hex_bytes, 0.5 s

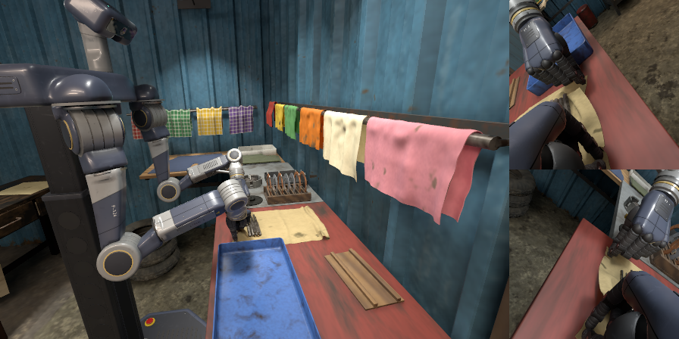R -87 456 727, 0 100 4, 0 -4 100, 0, tips 15 40 122, 16 55 124, 7 43 68, -10 42 60, -22 41 54. L -94 456 897, 1 100 -4, -14 4 99, 0, tips 14 -40 123, 16 -54 125, 6 -43 70, -10 -41 62, -22 -40 56. Base. Camera 1290, -1 29 96, 100 5 0

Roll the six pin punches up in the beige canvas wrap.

8098057F27C28077FCBE57FF73B8047F08628038018018158007FC8267FC8008118027FD7F08417F7807BA38078C77FA7F67677F98017F981A80180082A7FC80281F800800800
